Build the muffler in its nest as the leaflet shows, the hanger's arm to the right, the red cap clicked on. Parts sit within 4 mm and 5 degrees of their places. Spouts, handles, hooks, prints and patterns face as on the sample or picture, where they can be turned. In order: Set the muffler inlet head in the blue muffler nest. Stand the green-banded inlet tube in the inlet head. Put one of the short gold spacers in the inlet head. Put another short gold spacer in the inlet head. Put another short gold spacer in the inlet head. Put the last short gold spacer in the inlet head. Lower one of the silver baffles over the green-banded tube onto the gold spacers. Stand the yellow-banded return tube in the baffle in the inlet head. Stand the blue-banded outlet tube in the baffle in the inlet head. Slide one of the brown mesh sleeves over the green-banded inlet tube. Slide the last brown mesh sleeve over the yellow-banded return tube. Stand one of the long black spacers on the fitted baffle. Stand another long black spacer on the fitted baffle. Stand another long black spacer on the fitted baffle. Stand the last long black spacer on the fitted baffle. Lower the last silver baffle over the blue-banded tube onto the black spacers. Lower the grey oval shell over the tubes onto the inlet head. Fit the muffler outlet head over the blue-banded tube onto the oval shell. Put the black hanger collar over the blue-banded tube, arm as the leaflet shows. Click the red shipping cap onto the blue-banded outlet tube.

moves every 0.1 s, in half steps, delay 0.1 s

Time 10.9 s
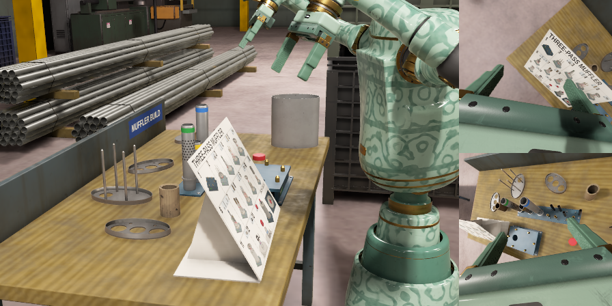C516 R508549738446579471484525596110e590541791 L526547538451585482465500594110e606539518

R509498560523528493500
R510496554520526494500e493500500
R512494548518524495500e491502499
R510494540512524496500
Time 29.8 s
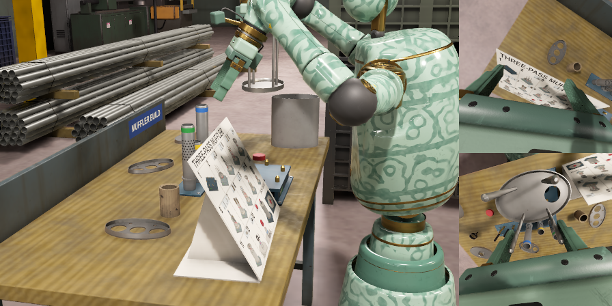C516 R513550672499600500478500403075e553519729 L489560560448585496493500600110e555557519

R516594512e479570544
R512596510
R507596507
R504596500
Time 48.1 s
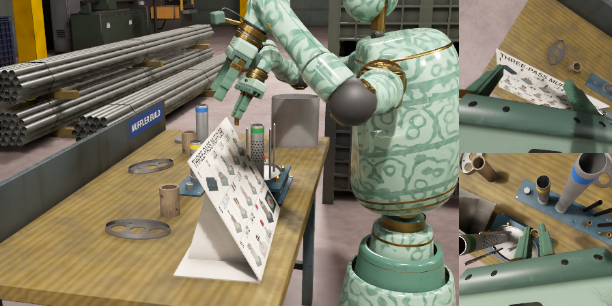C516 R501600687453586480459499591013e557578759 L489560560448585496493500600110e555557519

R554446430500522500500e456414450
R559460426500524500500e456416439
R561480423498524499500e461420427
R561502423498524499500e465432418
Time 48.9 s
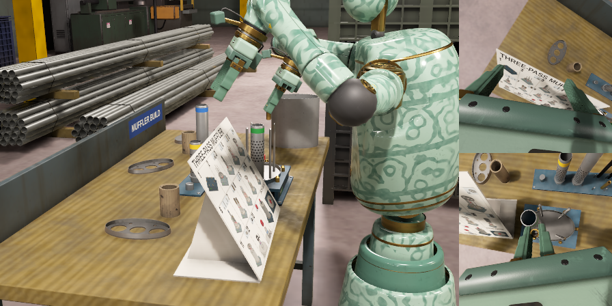C516 R523591658450586495490500600013e542549733 L489560560448585496493500600110e555557519

hold
hold
R500508500
R500518500503502499500e498500496
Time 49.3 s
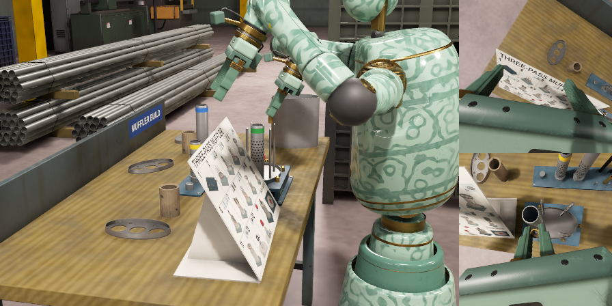C516 R524593657450586496492500600013e541549732 L489560560448585496493500600110e555557519

R500524500e498496499
R500522500500500500500e500500500
R502524501e500506500
R502530501e500504500
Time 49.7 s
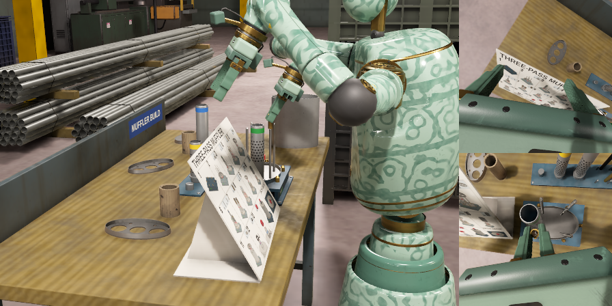C516 R524598657450587497493499600013e541550731 L489560560448585496493500600110e555557519

R501544498e498504499
R501556498e496518495
R502562501e496518495
R502562501e496514495
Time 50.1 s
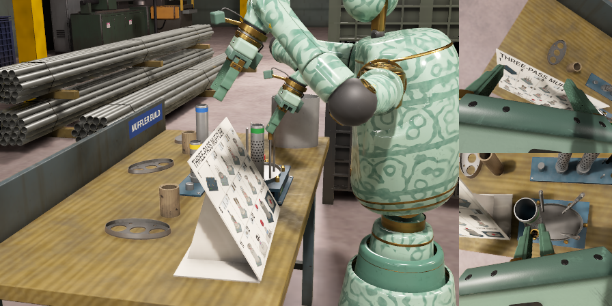C516 R524607657450587497493499600013e540552731 L489560560448585496493500600110e555557519

R503560499e495508492
R501560498e494512487
R500560500e495510485
R502560501e495514485
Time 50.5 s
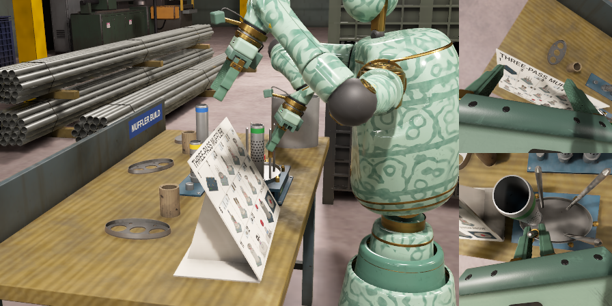C516 R524620657450586497492499600013e539554728 L489560560448585496493500600110e555557519

R502556501e495512485
R502550501e495510485
R502536501e496508491
R503522499
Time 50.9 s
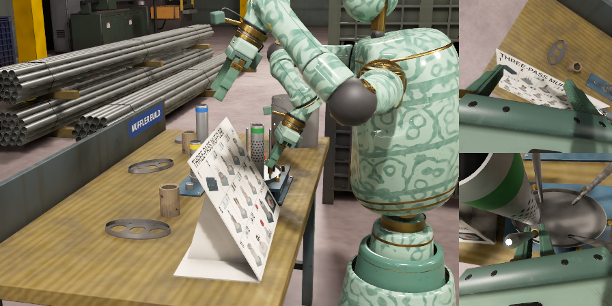C516 R524633657450586497493499600013e538557725 L489560560448585496493500600110e555557519

hold
R500502500
hold
hold
R502502501500500500517
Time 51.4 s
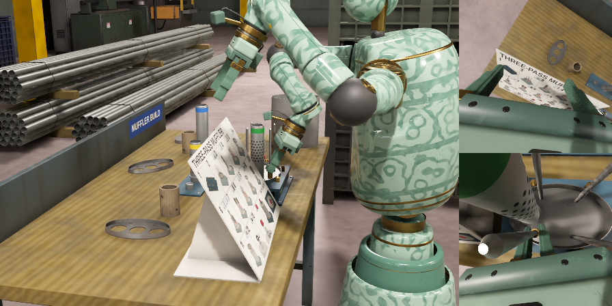C516 R524636657450586497492500600013e538558724 L489560560448585496493500600110e555557519

hold
hold
R500498500
R500494500
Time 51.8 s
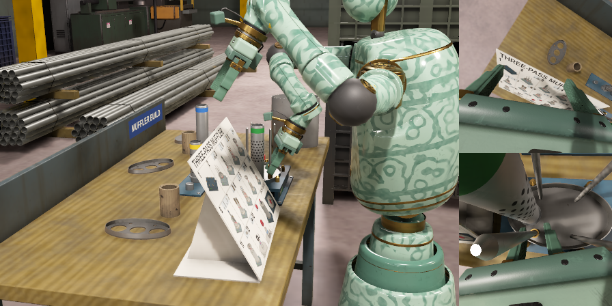C516 R524636657450586497492500600030e538559724 L489560560448585496493500600110e555557519

R500478500
R500460500
R500444500
R502436501
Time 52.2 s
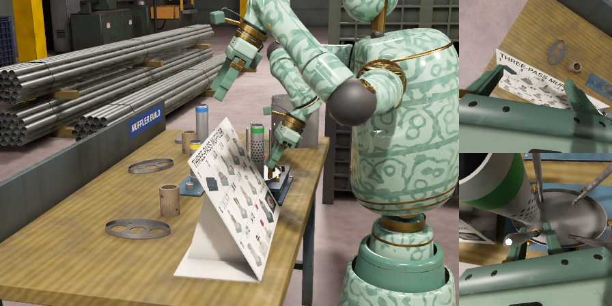C516 R524630657450586497492500600030e538556725 L489560560448585496493500600110e555557519

R503432499
R501432498
R500434500
R500434500
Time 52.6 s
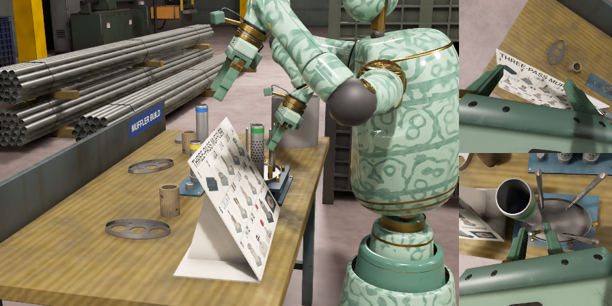C516 R524616657450586496492500600030e540547727 L489560560448585496493500600110e555557519

R502432501
R502434501
R498442503
R495450511
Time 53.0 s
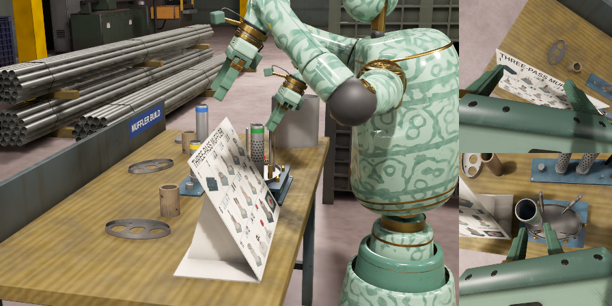C516 R524602657450586496492500600030e543538729 L489560560448585496493500600110e555557519

R485464535500498500500
R473480561500496500500
R463492583500496500500
R460498593500496500500
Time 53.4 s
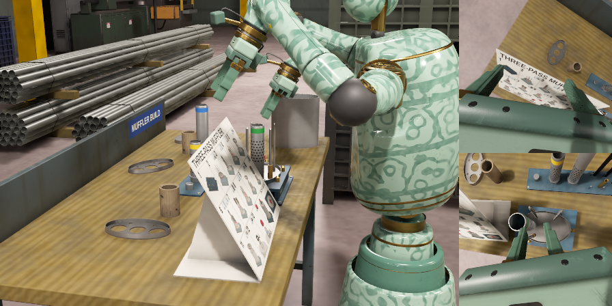C516 R520595667450587495491500600030e548535738 L489560560448585496493500600110e555557519

R457504596500496500500e553516588
R457510596500496500500
R456520595502494501500
R454532590502494501500
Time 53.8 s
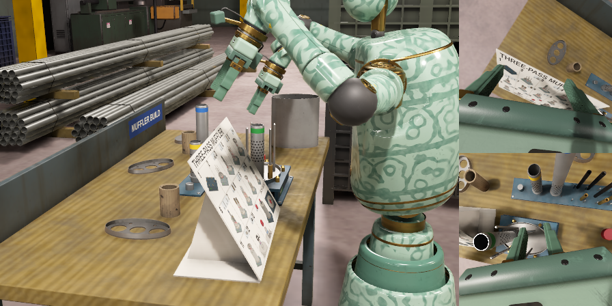C516 R510597687451587494487500599030e559539757 L489560560448585496493500600110e555557519

R453544581500490500500
R454552572500488500500
R450558570501490503500
R449562569501492503500
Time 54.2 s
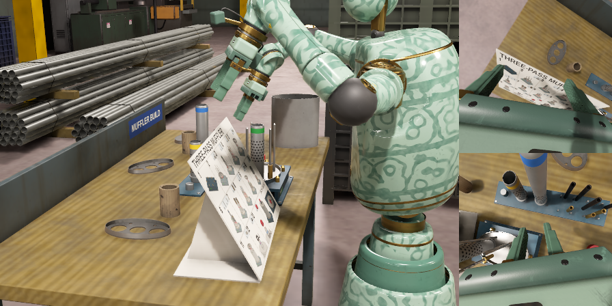C516 R500607704451587490479500598030e567548768 L489560560448585496493500600110e555557519

R450562568
R452562567500496500500
R452564567500496500500
R454562561e496530500
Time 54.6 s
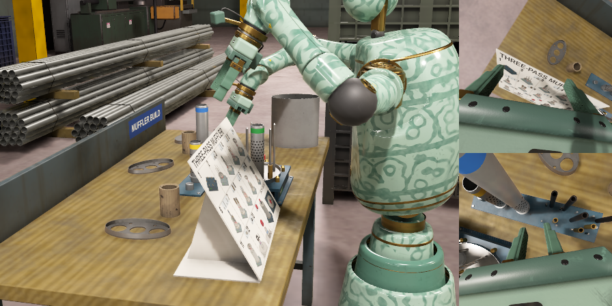C516 R489620719452587488475499597030e570557772 L489560560448585496493500600110e555557519

R465550547501498503500e493522496
R477536528
R490518512
R498506503500500500500
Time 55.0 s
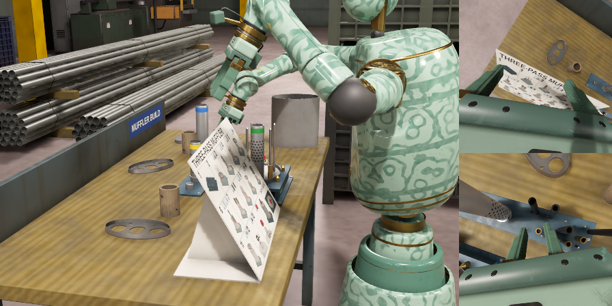C516 R482631728451586488474499596030e569563771 L489560560448585496493500600110e555557519

hold
R501498498
hold
hold
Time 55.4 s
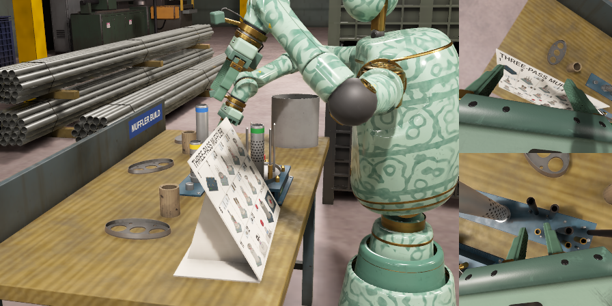C516 R482631728451586487474499596030e569563771 L489560560448585496493500600110e555557519

R499520497
R499542497
R498556499
R500556500
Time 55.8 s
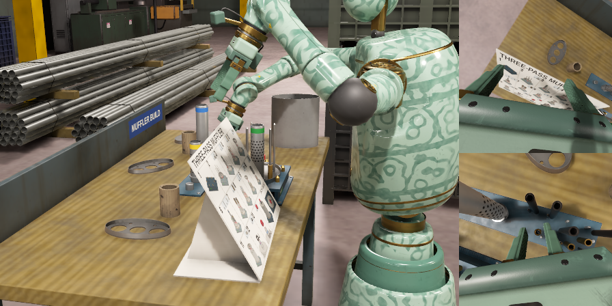C516 R482637728451587487474499596030e568566771 L489560560448585496493500600110e555557519

R503546499
R503532499
R500516500
hold
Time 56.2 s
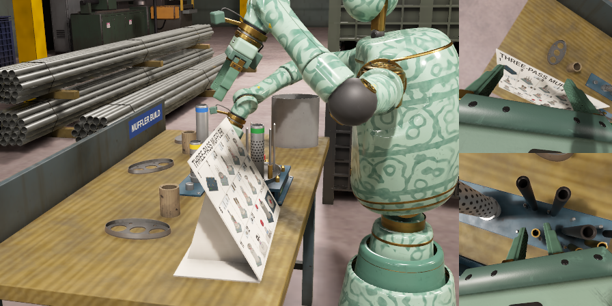C516 R482646728451586487474499596030e567571769 L489560560448585496493500600110e555557519

hold
hold
R502498501500498500479
hold
hold
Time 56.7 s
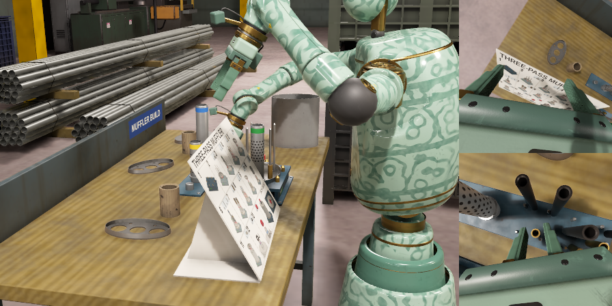C516 R482646728451586487473499596015e567572769 L489560560448585496493500600110e555557519

hold
R501488498
R501470498
R503454495500494500500
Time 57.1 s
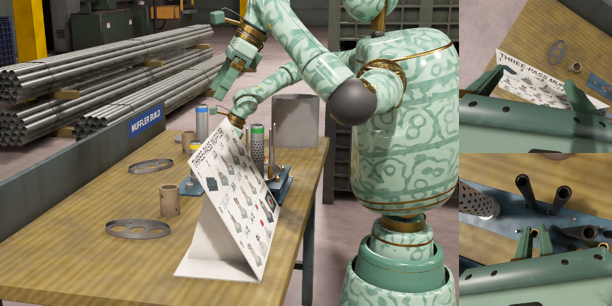C516 R482645728451586487473499596013e567571769 L489560560448585496493500600110e555557519

R510446488500484500500
R522436474500470500500
R535424456500458500500
R547418442500452500500e516454512
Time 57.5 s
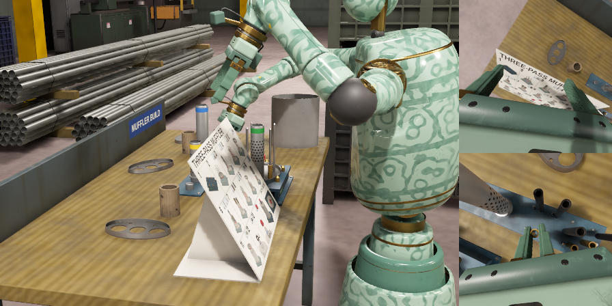C516 R484634725453586482462499592013e569566772 L489560560448585496493500600110e555557519

R552414438500450500500
R552418438499452497500
R553418436499454497500
R555418436498454499500
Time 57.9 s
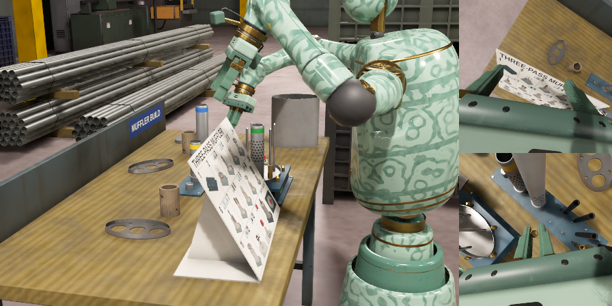C516 R494617713462587467433498574013e572557774 L489560560448585496493500600110e555557519

R555418436498452499500
R555420436498450499500
R556426434500450500500
R562432428500448500500
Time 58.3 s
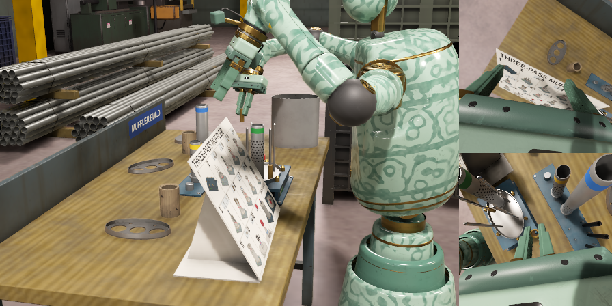C516 R506600699476587456412499547013e572550773 L489560560448585496493500600110e555557519

R568442423498446499500
R572464420498444499500e471478472
R572490420498446499500e464488467
R563512431498454499500e462498466
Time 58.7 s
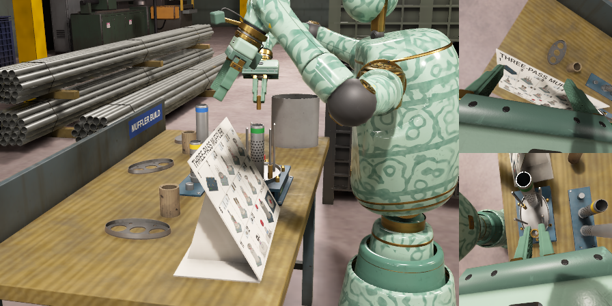C516 R520588683494587451400499509013e568544768 L489560560448585496493500600110e555557519

R545526453498464499500e470508476
R523524475500478500500e479512484
hold
hold
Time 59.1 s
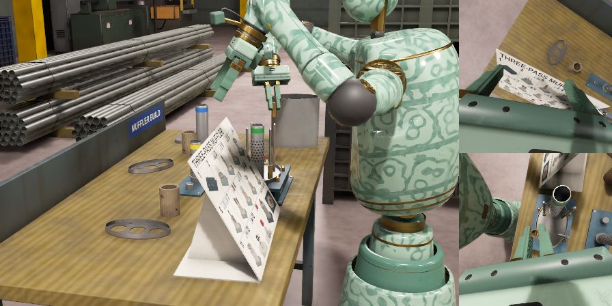C516 R529593673508587451402499483013e562545763 L489560560448585496493500600110e555557519

hold
R499510502
R499520502
R499524502
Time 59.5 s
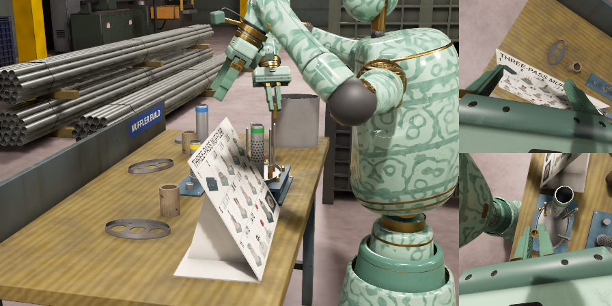C516 R530594673508587451402499482013e561546763 L489560560448585496493500600110e555557519

R500522500
R502522501
R502526501
R500540500
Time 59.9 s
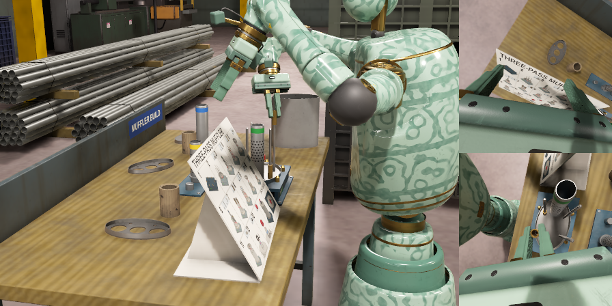C516 R529599673508587451402499482013e561548763 L489560560448585496493500600110e555557519

R500554500
R500562500
R502562501
R502564501
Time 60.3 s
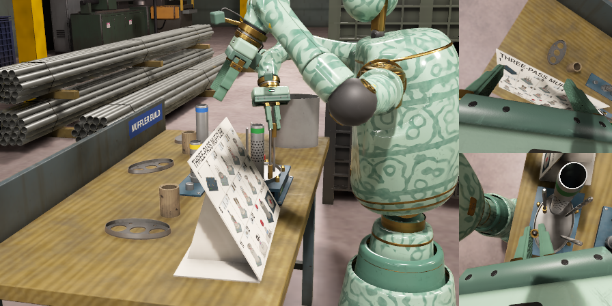C516 R529610673509587451402499482013e560554763 L489560560448585496493500600110e555557519

R500562500
R500562500e493526496
R500562500
R502558501
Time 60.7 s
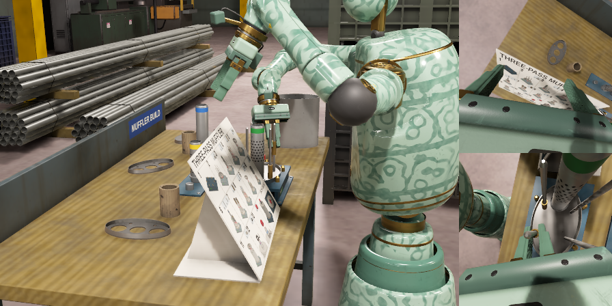C516 R529624673509587451402499482013e558561762 L489560560448585496493500600110e555557519

R502550501
R500538500
R500524500
R500510500
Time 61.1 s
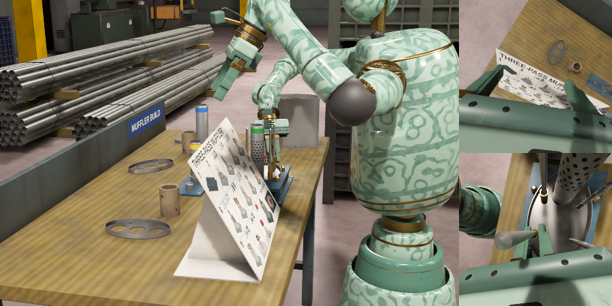C516 R529635673508587451402499482013e557567761 L489560560448585496493500600110e555557519

R502502501
hold
hold
R500502500500500500510
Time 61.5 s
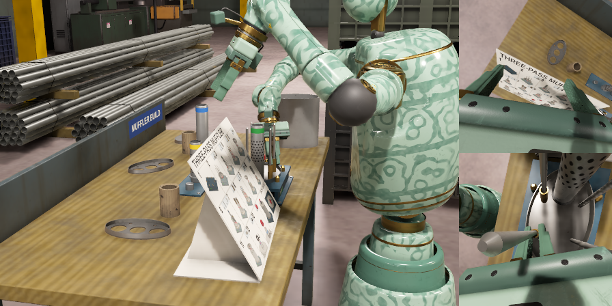C516 R529636673508587451402499482013e558567761 L489560560448585496493500600110e555557519

hold
R501498503
R498488518
R495480534500502500500
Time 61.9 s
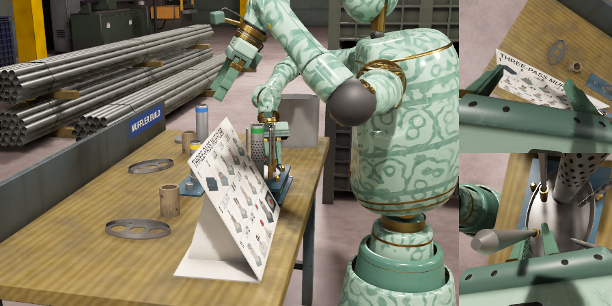C516 R529636674508587451402499482023e558567761 L489560560448585496493500600110e555557519

R490474548500504500500
R488472559501510498500
R478472571501530498500
R468476584500550500500
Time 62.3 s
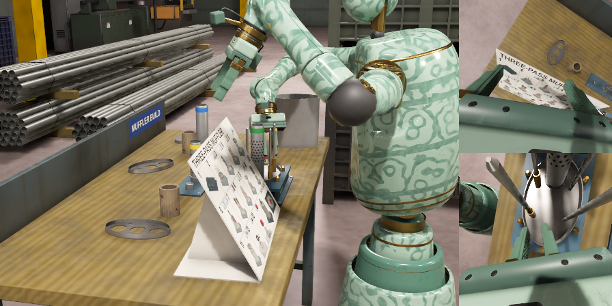C516 R526631685506587451401500488023e564564767 L489560560448585496493500600110e555557519

R460478596500562500500
R456482598500564500500
R451486592502560501500e550488525
R445494586502554501500e532490516
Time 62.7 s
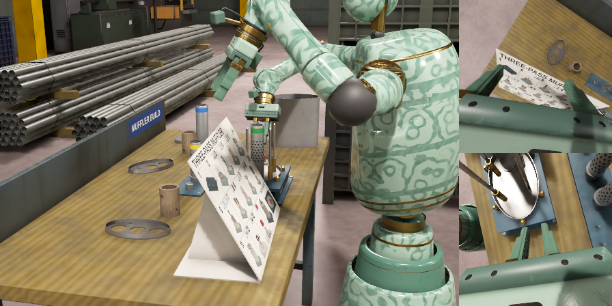C516 R517626705483587453406500533023e578563777 L489560560448585496493500600110e555557519

R439500584500554500500
R437504588500556500500
R433502590502558501500
R435504591502558501500
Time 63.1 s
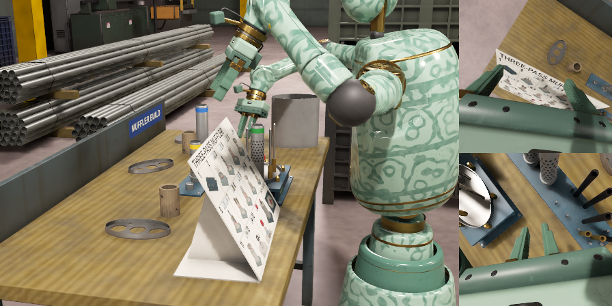C516 R504626724466587463426500568023e584562780 L488560560448585496493500600110e555557519

R433508590502560501500
R437512583502560501500
R457514560500550500500
R475514536502536501500
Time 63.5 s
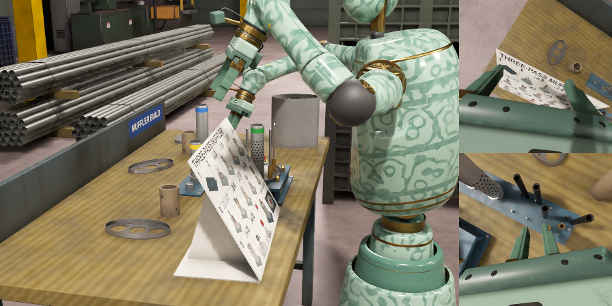C516 R491628742454587481462500592023e582563779 L489560560448585496493500600110e555557519

R488508516502520501500
hold
hold
hold
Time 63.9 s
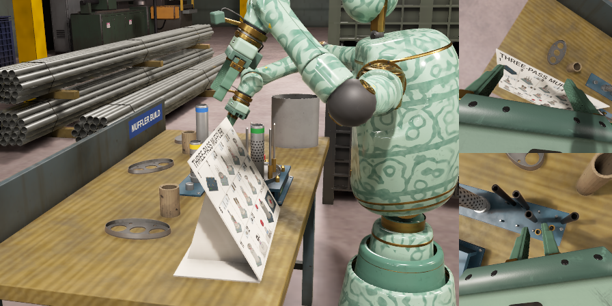C516 R488630745451586487474499597023e580564778 L489560560448585496493500600110e555557519

hold
hold
R501500498
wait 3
R503520499e497502498
R503542499
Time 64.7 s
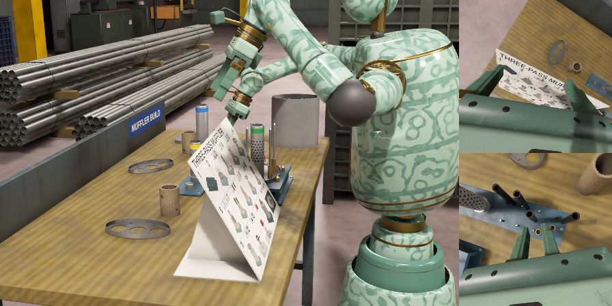C516 R488630745451586487474499596023e580564778 L489560560448585496493500600110e555557519

R500556500
R499556502
R500546500
R503532499
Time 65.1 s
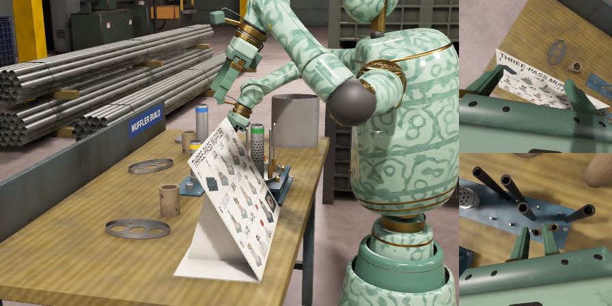C516 R488642745452587487474499596023e578568777 L489560560448585496493500600110e555557519

R503516499
hold
hold
hold
R500498500500500500487
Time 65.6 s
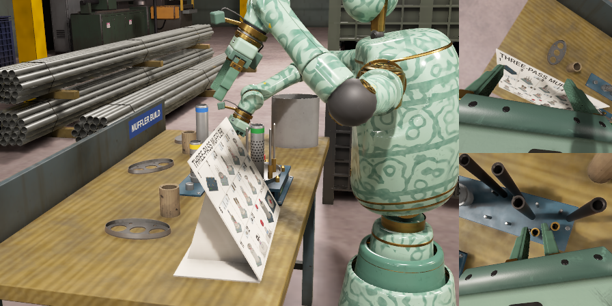C516 R488645745451586487473499596023e578570777 L489560560448585496493500600110e555557519

hold
hold
hold
R501488498
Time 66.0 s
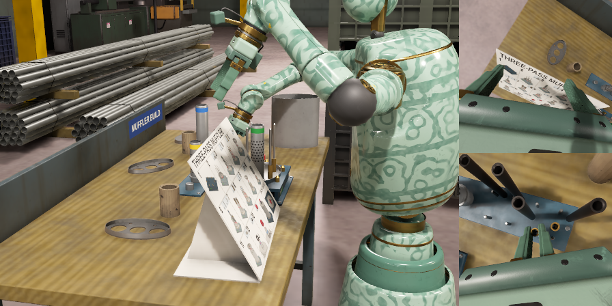C516 R488645745452587487473499596013e578570777 L489560560448585496493500600110e555557519

R501472498
R503454495500494500500
R505444484500482500500
R511434469500468500500
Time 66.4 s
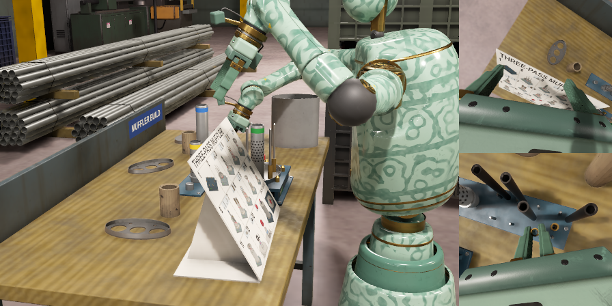C516 R488640744452586487472499596013e579568777 L489560560448585496493500600110e555557519

R517424447500454500500
R523416431500446500500
R525416424500444500500e492462495
R526418422498446499500
